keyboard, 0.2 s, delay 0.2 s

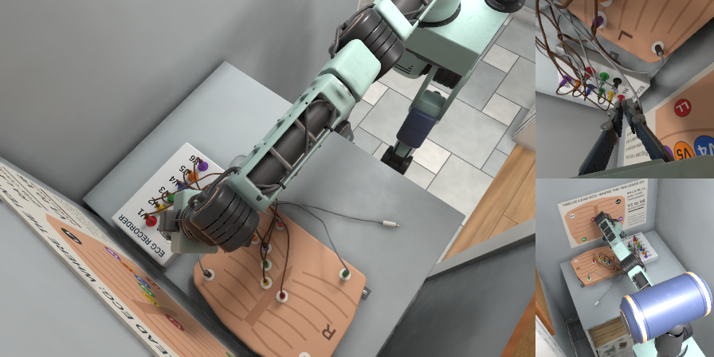R -222 683 192, -51 84 20, -3 21 -98, 10. Base. Camera 828, -5 92 39, 100 5 0

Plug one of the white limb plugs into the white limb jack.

> a5 f20 w1 k4 e4 j1 x10
